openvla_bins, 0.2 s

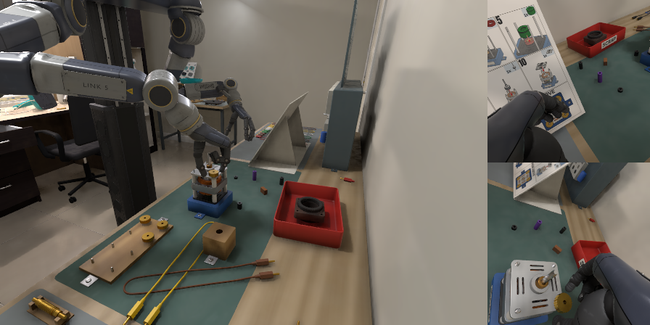R -80 19 637, -2 92 39, 85 -19 49, 21, tips 15 22 125, 15 73 126, 6 43 74, -10 40 66, -21 39 60. L -30 -117 1050, -25 97 2, -82 -23 52, 95, tips 15 8 124, 21 -101 126, 4 -102 125, -13 -102 121, -28 -100 105. Base. Camera 1202, 2 -92 -39

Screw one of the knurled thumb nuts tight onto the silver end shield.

128 128 128 128 71 105 38 128 130 128 128 126 128 128 128 128 128 128 128 128 128 128 128 128 128 128 128 128 253 128 128 128 128 128 128 128 128 128 128 128 128 128 128 128 128 128 128
